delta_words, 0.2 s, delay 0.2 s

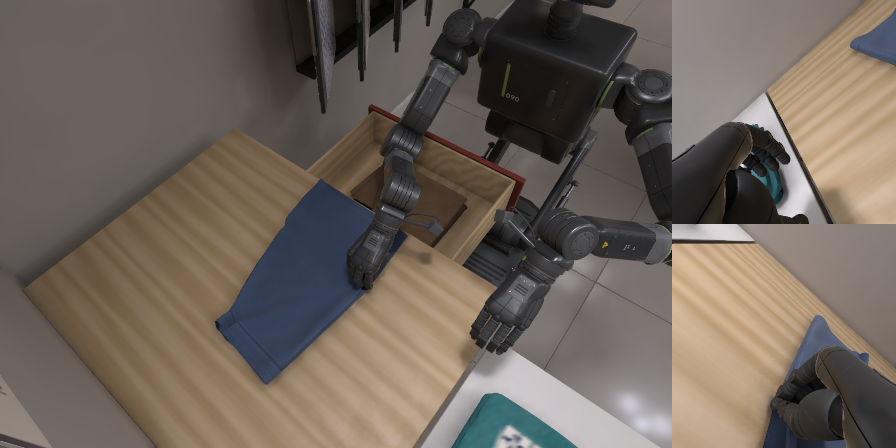R 17 928 497, -11 98 -14, -59 -18 -79, 0, tips 13 53 121, 20 53 125, 3 51 125, -12 47 121, -27 49 109. L 235 820 341, -12 98 -12, 71 17 69, 55, tips 15 -12 124, 21 -81 126, 4 -82 126, -13 -83 122, -28 -85 110. Base. Camera 1110, -5 81 58, 100 6 0

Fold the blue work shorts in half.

R right 29 down 3 near 7 tipright 1t506518490i499485493m502493497l500500500 L right 0 open 1t500500500i500501500m500501500r500501500l500500500 B500500500
